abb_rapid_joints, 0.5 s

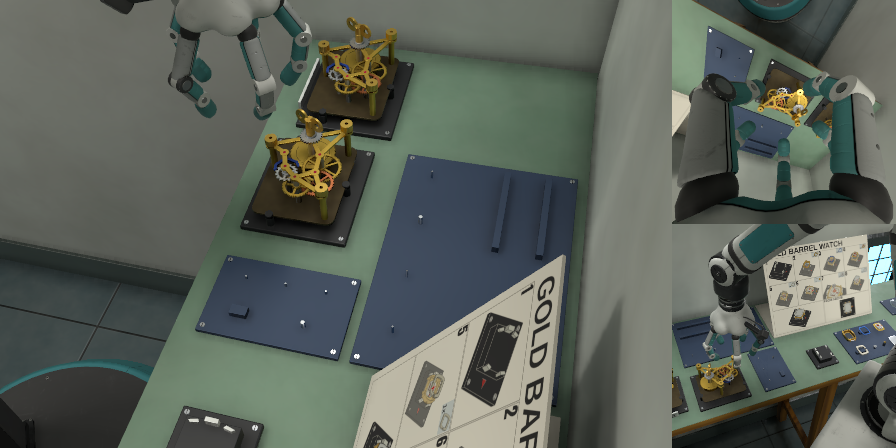R joints -1 12 125 0 43 -28, 476 10 197, 0 0 -100, 87 49 0, 79, tips 0 -48 147, 46 -15 147, 28 38 147, -28 38 147, -45 -15 146. Torso joints 768. Base. Camera 421 -609 711, 14 61 -78, 95 -30 -6
MoveAbsJ [-1.4,11.7,125.0,-0.2,43.2,-28.0], vmax, fine, tool0;
g_MoveTo 79.2;
Set_thumb [0.0,-47.6,146.8];
Set_index [45.7,-15.0,146.9];
Set_middle [28.1,38.4,146.8];
Set_ring [-28.2,38.4,146.6];
Set_little [-45.3,-14.8,146.5];
Set_torso [768.4];
Set_base [0.0,0.0,0.0];

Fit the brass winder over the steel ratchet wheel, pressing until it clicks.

Stop;
